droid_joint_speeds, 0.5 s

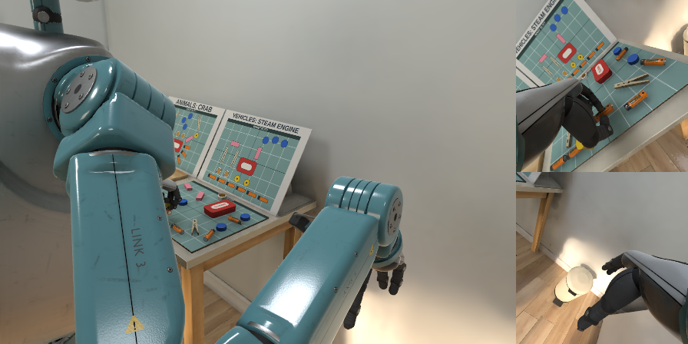R joints -28 47 43 132 57 -73 9, 351 -444 884, 0 0 -100, 100 0 0, 96, tips 15 -12 123, 21 106 124, 4 106 125. L joints 22 51 -55 137 4 -83 69, 367 194 779, 0 0 -100, -100 -1 0, 3, tips 18 -34 106, 19 -58 108, 7 -45 63. Torso joints 267. Base. Camera -80 -613 1242, 67 66 -34, 71 -70 4

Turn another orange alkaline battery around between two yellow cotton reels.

[0.00, 0.00, 0.00, 0.00, 0.00, 0.00, 0.00, 0.00, 0.000, 0.000, 0.000, 0.000, 0.000, 0.000, 0.000, 0.000, 0.000, -0.07, -0.03, -0.04, -0.16, -0.11, 0.15, 0.02, 1.00, 0.000, 0.000, 0.000, 0.000, 0.000, 0.000, 0.000, 0.000, 0.000, 0.000, 0.000, 0.000, 0.000]
